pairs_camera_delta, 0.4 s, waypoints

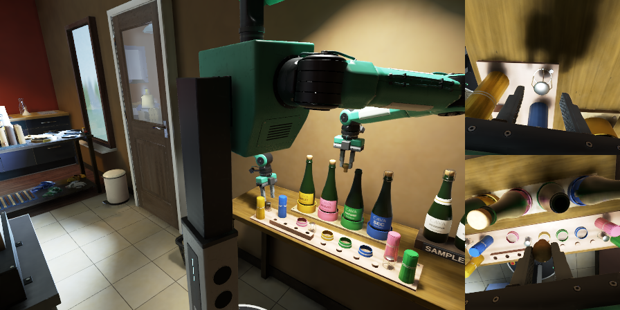R 493 42 1125, 2 95 30, 75 19 -64, 26. L 191 225 1380, 12 98 16, 78 -20 59, 54. Base. Camera 700, -2 -95 -30

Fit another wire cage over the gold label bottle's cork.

R: position x=+58 y=-34 z=+8 rotation rx=+0.0 ry=+0.1 rz=-0.1 grip=-10 | L: position x=+0 y=+0 z=-1 rotation rx=+0.1 ry=+0.0 rz=+0.1 | base forward=+0 left=+0 turn_left=+0.0
